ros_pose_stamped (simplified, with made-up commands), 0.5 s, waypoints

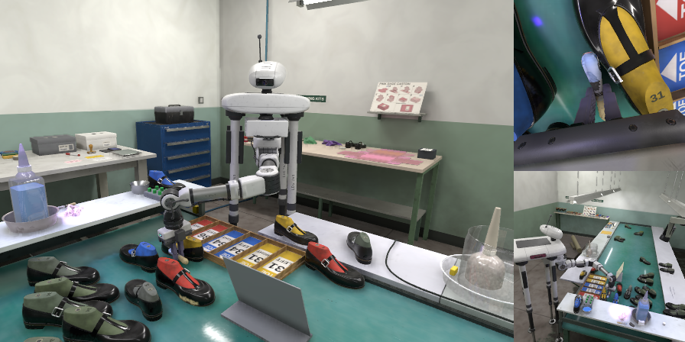R 670 -369 730, -5 7 -100, -64 77 9, 14. Base. Camera 1774 -180 1326, -97 8 -24, 8 100 2
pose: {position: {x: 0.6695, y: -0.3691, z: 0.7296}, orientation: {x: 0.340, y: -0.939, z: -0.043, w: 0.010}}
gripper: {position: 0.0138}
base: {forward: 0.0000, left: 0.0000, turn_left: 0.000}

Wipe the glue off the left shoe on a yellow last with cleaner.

pose: {position: {x: 0.6936, y: -0.3071, z: 0.7302}, orientation: {x: 0.345, y: -0.938, z: -0.039, w: 0.014}}
gripper: {position: 0.0004}
base: {forward: 0.0001, left: -0.0001, turn_left: 0.000}
